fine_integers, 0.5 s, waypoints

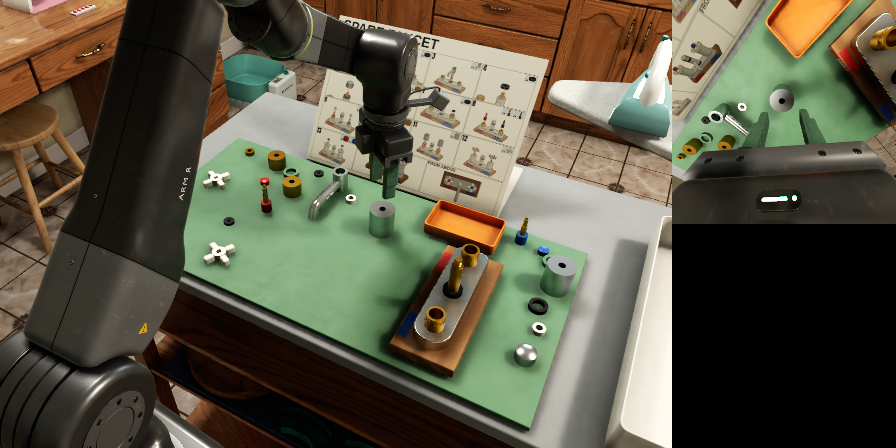R 650 0 127, 3 0 -100, -60 -80 -2, 44. Base. Camera -39 -360 715, 63 41 -66, 55 -84 0
65047,-29,12741,-29711,9872,-394,4362,0,0,0

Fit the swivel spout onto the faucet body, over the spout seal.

70991,11139,9240,-31371,794,-715,4362,-26,17,2
